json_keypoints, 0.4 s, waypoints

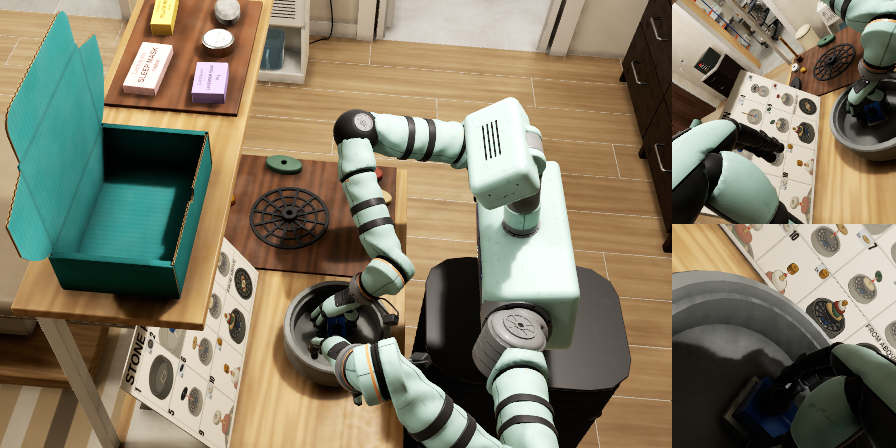R 391 100 34, -1 0 -100, 99 12 -1, 47, tips 13 9 105, 21 69 106, 5 69 105. L 380 352 311, 0 0 -100, -65 76 0, 81, tips 13 10 103, 18 -89 104, 3 -90 105. Base. Camera 389 893 1345, 1 -63 -78, -100 -7 4
{"right": {"points": [391.7, 99.3, 153.8, 357.8, 95.7, 34.0, 424.2, 103.9, 33.7], "thumb": [12.5, 9.2, 104.6], "index": [20.5, 68.6, 105.7], "middle": [5.2, 68.7, 105.1]}, "left": {"points": [379.7, 351.8, 431.4, 347.7, 390.1, 311.3, 412.7, 313.3, 311.6], "thumb": [12.7, 10.3, 103.3], "index": [17.8, -89.0, 104.3], "middle": [3.4, -89.5, 105.2]}, "base": [0.0, 0.0, 0.000]}

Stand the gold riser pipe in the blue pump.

{"right": {"points": [397.5, 89.6, 199.6, 363.4, 86.0, 79.7, 430.4, 94.3, 79.4], "thumb": [12.6, 8.4, 104.5], "index": [20.5, 68.9, 105.7], "middle": [5.2, 69.3, 105.1]}, "left": {"points": [379.8, 351.8, 431.4, 347.7, 390.1, 311.3, 412.8, 313.4, 311.5]}, "base": [0.0, 0.1, 0.000]}
